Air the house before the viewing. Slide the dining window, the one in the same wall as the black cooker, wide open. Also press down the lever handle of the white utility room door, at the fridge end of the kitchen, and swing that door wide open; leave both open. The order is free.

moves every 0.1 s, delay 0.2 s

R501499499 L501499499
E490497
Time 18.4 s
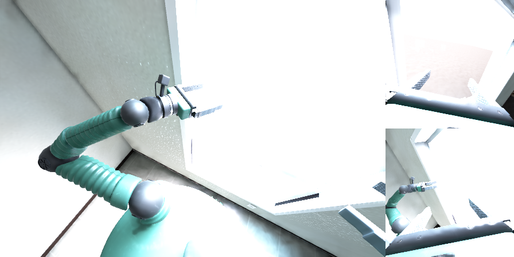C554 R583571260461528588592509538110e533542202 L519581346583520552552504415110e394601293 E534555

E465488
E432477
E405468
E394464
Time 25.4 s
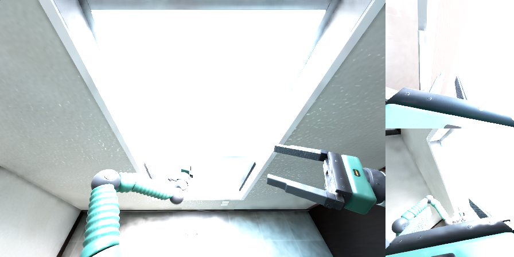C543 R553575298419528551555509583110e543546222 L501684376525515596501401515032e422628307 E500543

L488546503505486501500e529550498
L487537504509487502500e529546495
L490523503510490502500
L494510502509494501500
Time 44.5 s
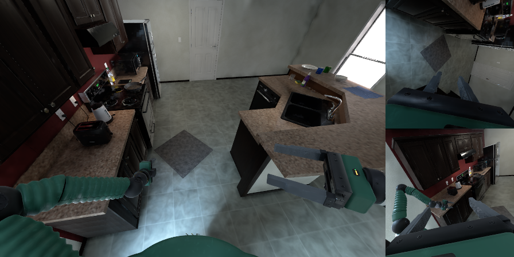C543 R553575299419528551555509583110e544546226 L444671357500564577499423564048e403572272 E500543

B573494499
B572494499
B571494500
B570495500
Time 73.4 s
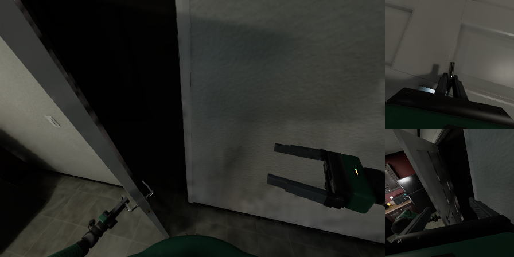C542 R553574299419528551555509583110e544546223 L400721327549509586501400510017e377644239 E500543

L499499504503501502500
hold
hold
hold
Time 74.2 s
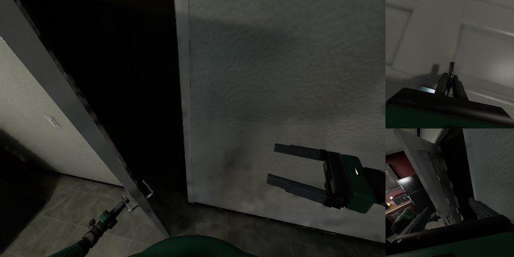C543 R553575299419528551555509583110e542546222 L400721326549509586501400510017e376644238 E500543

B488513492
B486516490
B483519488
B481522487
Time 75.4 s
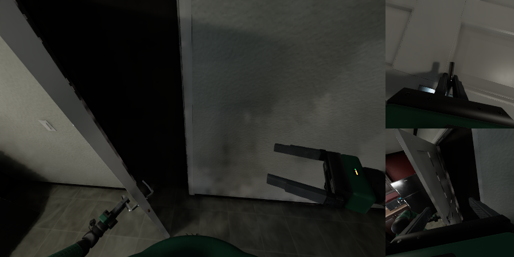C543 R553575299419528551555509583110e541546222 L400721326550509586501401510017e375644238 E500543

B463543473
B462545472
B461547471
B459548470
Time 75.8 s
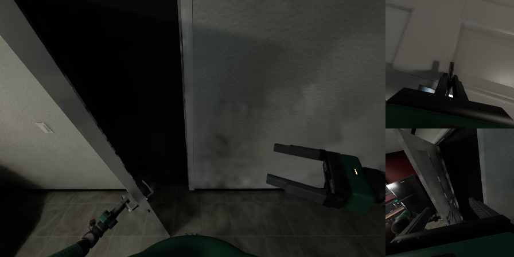C542 R552574299419528551555509583110e541546223 L400721326550509586501400510017e375644239 E500543

B458550469
B457551468
B456553467
B455554466
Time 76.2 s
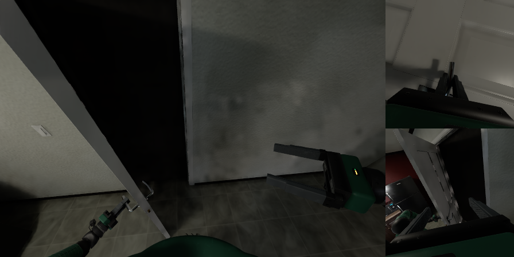C542 R552574299419528551555509583110e541546223 L400721326550509586501400510017e375644239 E500543

B454555466
B453555466
B453556465
B453557464
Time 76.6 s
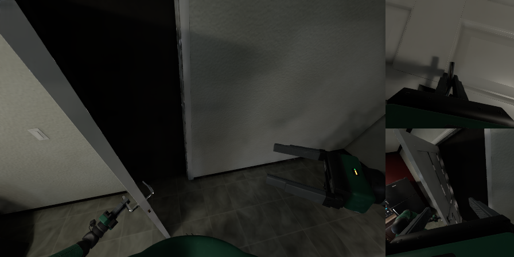C542 R552574299419528551555509583110e541546223 L400721326550509586501400510017e375644240 E500543

B452557464
B452557465
B452557465
B452557464
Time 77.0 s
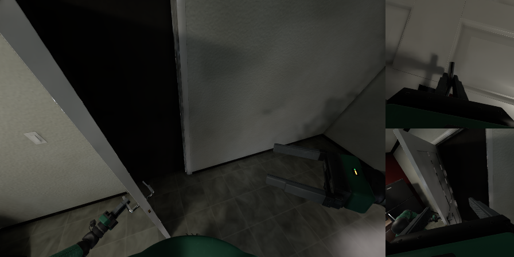C542 R552574299419528551555509583110e540547224 L400721326551509586501400510017e375644240 E500543

B452557464
B453557465
B453557465
B454556465
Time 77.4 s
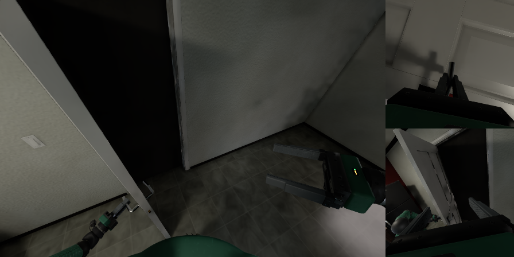C542 R552574299419527551555509583110e540547224 L400721326551509585501400510017e374644241 E500543

B454554466
B455553467
B456552467
B457551468
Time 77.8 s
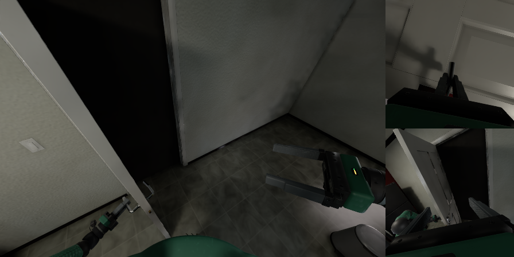C542 R552574299419527551555509583110e540547225 L401721326552509585501400510017e374645241 E500543

B458550469
B460548470
B461546471
B462545472
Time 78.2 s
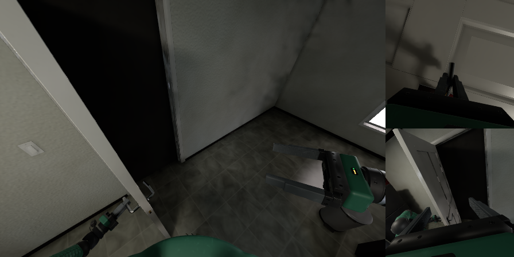C542 R552574300419527551555509583110e540547225 L401721326552509585501400510018e374645242 E500543

B464543473
B466540475
B467538476
B469536477
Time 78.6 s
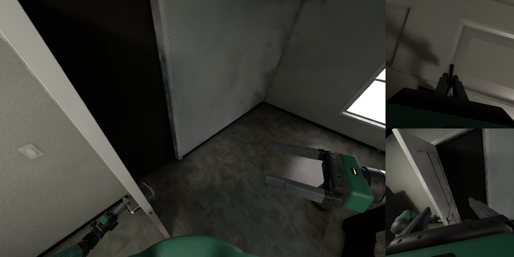C542 R552574300419528551555509583110e541547225 L401721326552509585500401510018e375645242 E500543

B471534479
B473531480
B475529482
B477526483
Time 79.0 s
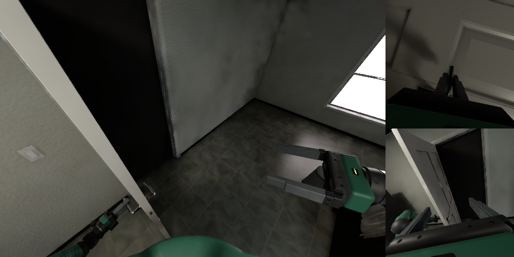C542 R552574299419528551555509583110e543546227 L401722326552509585500401510017e377644242 E500543

B479524485
B482521487
B484518489
B487515490
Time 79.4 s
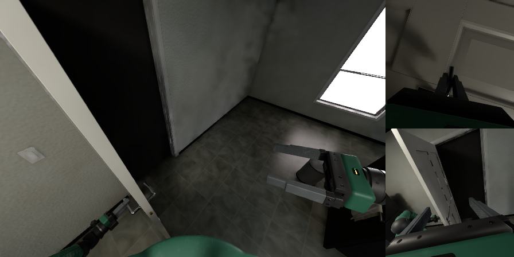C542 R553574299419528551555509583110e542546225 L402722326552509585500401510017e375644241 E500543

B489513492
B492510494
B494507495
B496504497
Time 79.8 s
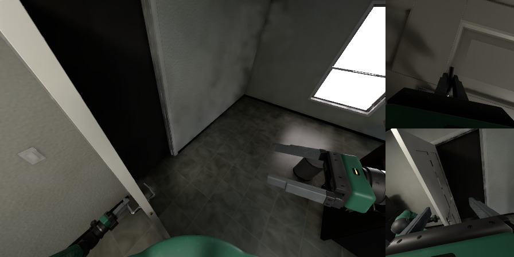C542 R553574299419528551555509583110e542546225 L402722326552509585500401510017e376644241 E500543

hold
hold
hold
hold
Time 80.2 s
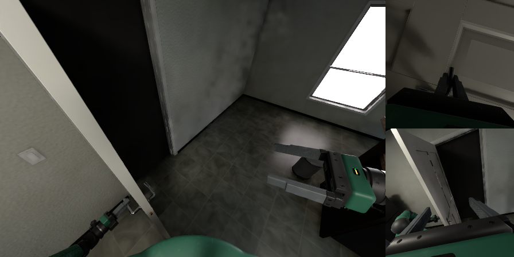C542 R553574299419528551555509583110e542546225 L402722326552509585500401510017e376644241 E500543

hold
hold
L496502504500500499539
hold
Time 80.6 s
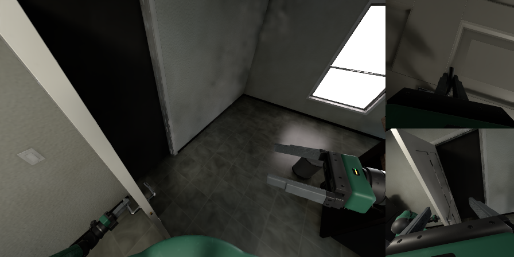C542 R552574299419528551555509583110e541546224 L401722325552509585500401510017e375644240 E500543

L497502503501500501500
L498500501
hold
hold
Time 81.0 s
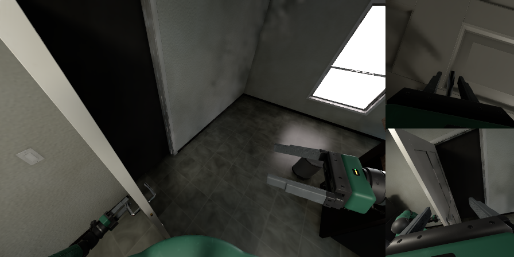C543 R553574299419529551555509583110e545546221 L403723324552509585499401512056e378644237 E500543

hold
L498497493
L491497484
L483493472498500502500
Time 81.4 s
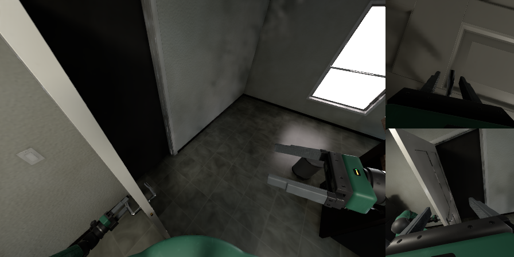C543 R553574299419528551555509583110e544546223 L402722323552509585500401511056e377644238 E500543

L477488463497500504500
L479481465494501508500e494460480
L484476474490501512500
L488473480488500514500
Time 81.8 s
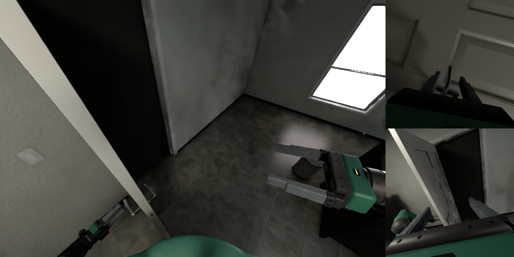C543 R553574299419528551555509583110e544546222 L394718310551517584506401516056e376633231 E500543

L490473483488500514500
L491476486490501512500
L493481489493501509500
L496488493496501506500
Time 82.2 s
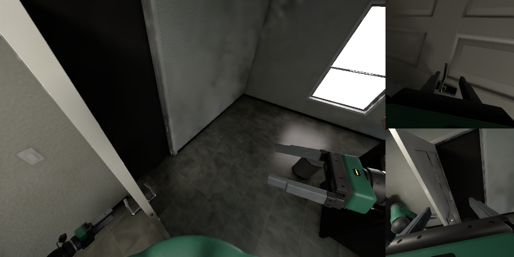C543 R553575299419528551555509583110e544546222 L389708303545540580524408532056e377607228 E500543

hold
hold
hold
hold
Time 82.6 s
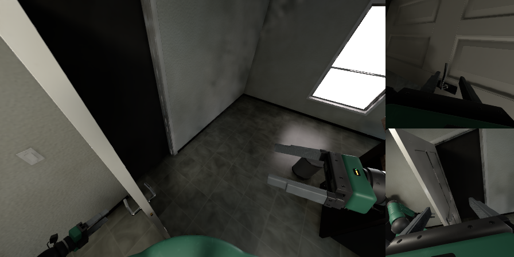C543 R553574299419528551555509583110e544546222 L387705301543545578529411535056e378601229 E500543

hold
hold
L503498500
hold
hold
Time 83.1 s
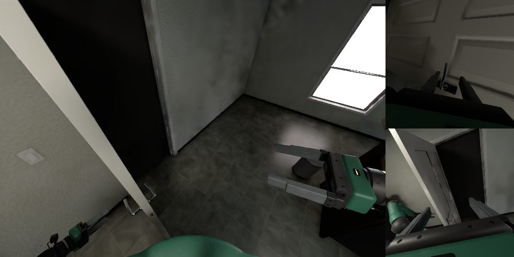C543 R553574299419528551555509583110e544546222 L388705301544545578529411535056e378601229 E500543

hold
hold
hold
hold
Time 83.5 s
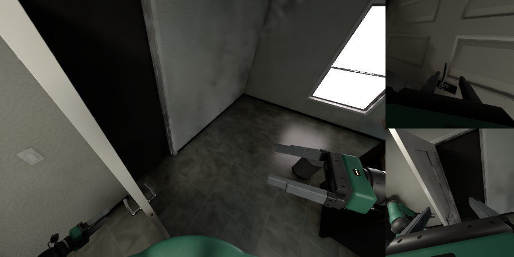C543 R553574299419528551555509583110e544546222 L388705301544545578529411535056e378601229 E500543

hold
hold
hold
hold
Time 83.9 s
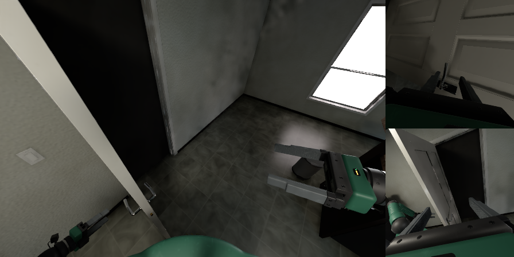C543 R553574299419528551555509583110e544546222 L388705301544545578529411535056e378601229 E500543

done
